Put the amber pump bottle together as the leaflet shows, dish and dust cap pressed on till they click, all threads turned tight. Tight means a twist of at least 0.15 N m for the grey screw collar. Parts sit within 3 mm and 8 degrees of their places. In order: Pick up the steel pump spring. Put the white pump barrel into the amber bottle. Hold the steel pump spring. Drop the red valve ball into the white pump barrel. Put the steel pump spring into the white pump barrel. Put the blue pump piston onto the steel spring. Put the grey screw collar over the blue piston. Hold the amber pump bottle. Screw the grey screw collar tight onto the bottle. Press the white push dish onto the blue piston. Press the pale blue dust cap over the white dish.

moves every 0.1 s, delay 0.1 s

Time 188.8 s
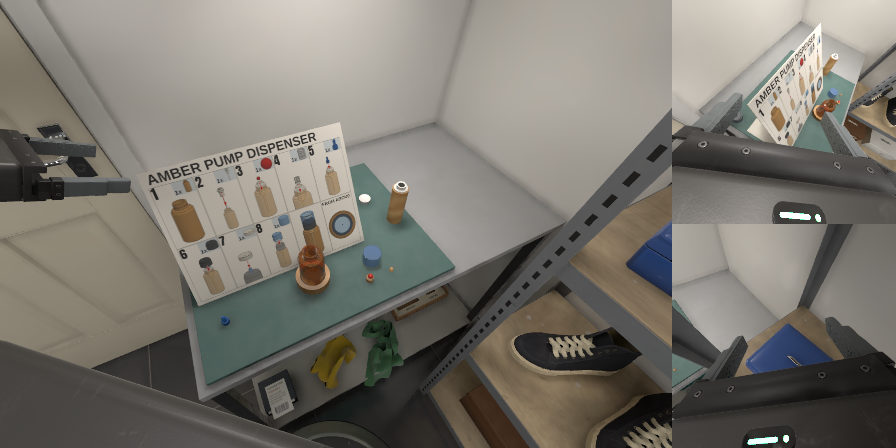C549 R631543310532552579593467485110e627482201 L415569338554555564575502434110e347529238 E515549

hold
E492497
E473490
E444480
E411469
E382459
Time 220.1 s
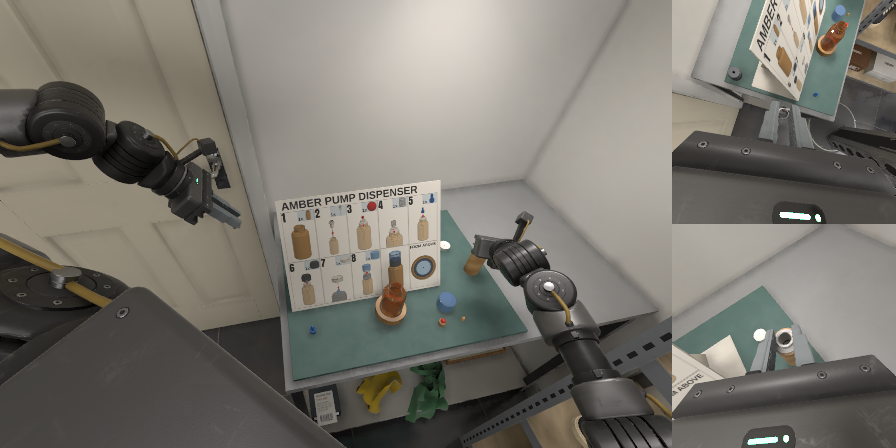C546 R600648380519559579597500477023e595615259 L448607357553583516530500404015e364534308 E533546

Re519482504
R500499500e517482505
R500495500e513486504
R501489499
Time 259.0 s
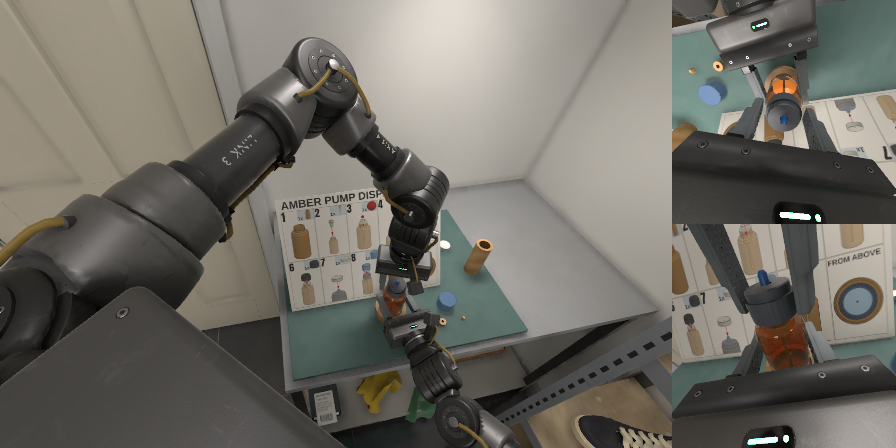C546 R534663348472513595596500528055e590633236 L535652343500600501401500517056e491540352 E533546

L500500500500453500500
L500500500500445500500
L500500500500444499500
L500500500500444499500
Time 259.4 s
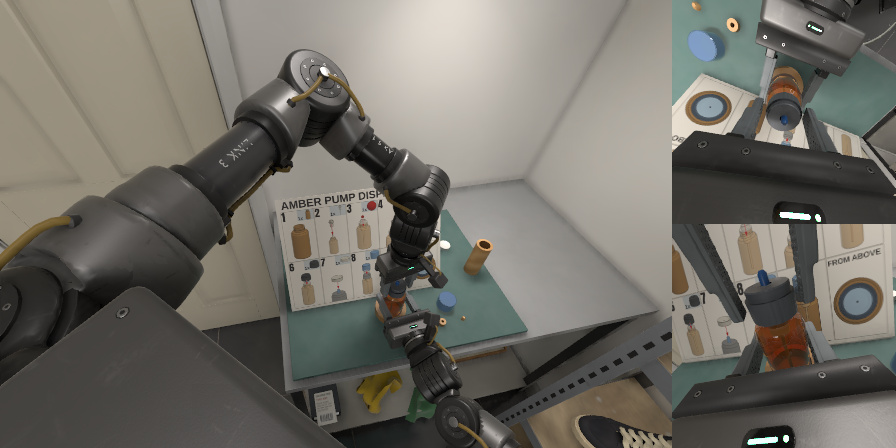C546 R534663348472513595596500528055e590633236 L535652343500600501412500452056e489544354 E533546

L500501500500444500500
L500500500500445500500
L500500500500444500500
L500500500500444499500
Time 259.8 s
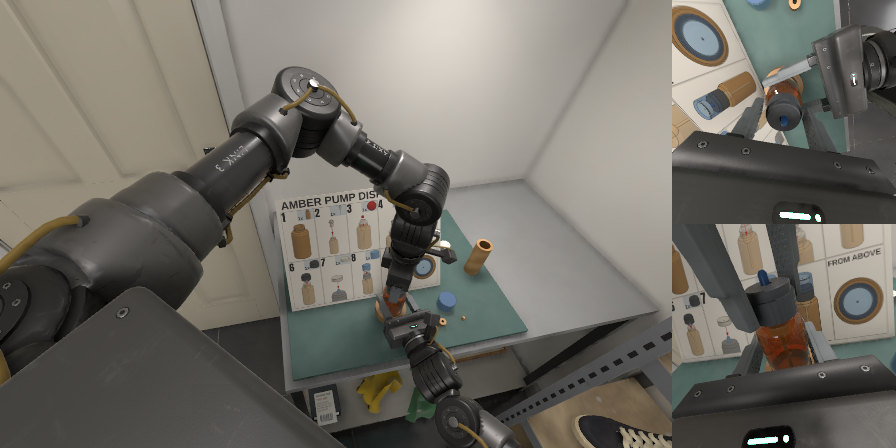C546 R534663348472513595596500528055e590633236 L535652343500600500475500403056e486550356 E533546

L500500500500444499500
L499500500500445500500e497509501
L500500500500444500500
L500501499500443500500
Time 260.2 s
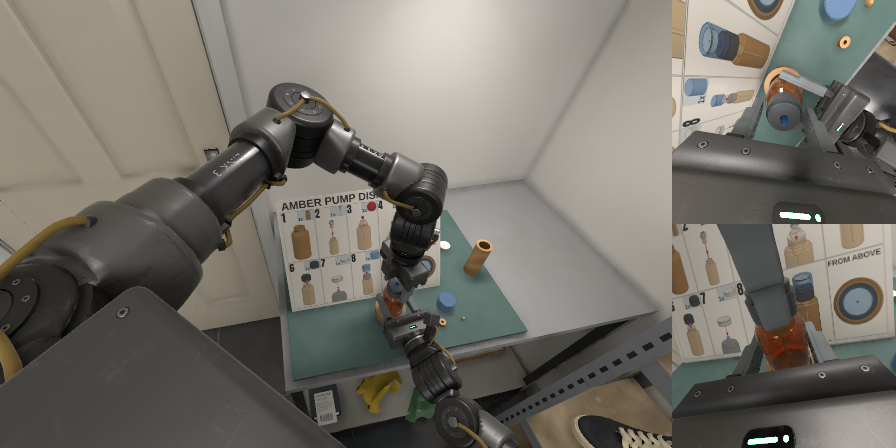C546 R534664348472513595596500528055e590634236 L535653344500600500553500415056e483556357 E533546

L500501500500444500500
L500499500500445500500e500504500
L500500500500445500500e501498500
L500500499500443499500
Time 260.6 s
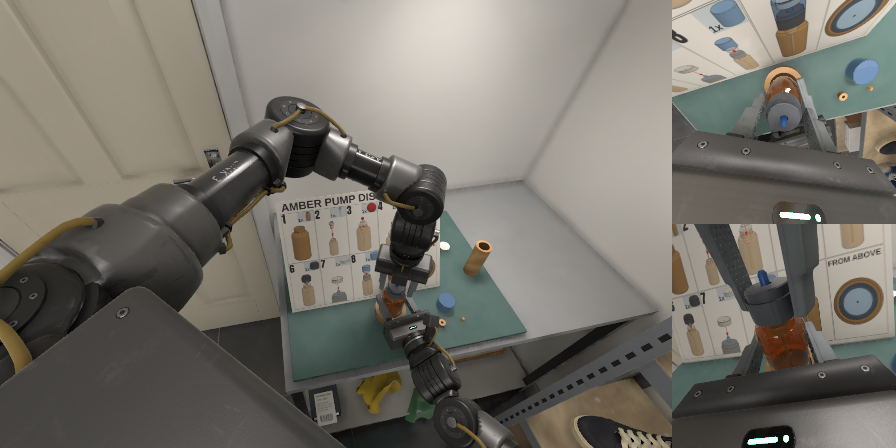C546 R534664348472513595596500528055e590633236 L536653343500600500598500479056e482560357 E533546

L500500499500443500500e500499500
L500500500500443500500
L500500501500444500500e500498500
L500500500500445500500e499497500
